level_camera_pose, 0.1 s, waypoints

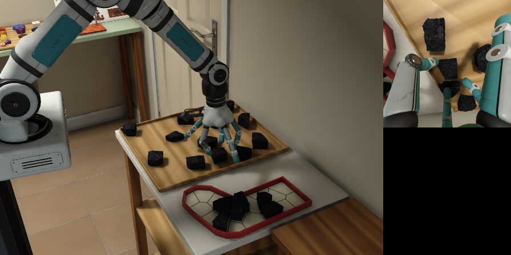R 64 788 1165, 6 100 -6, 76 0 66, 69, tips 0 -42 147, 113 -37 129, 25 35 146, -25 35 147, -113 -37 129. Base. Camera 849, -2 52 85, 100 3 0
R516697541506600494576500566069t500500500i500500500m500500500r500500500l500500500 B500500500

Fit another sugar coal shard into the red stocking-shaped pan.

R516699541506600493576500565062t500504500i500500501m498498500r502498500
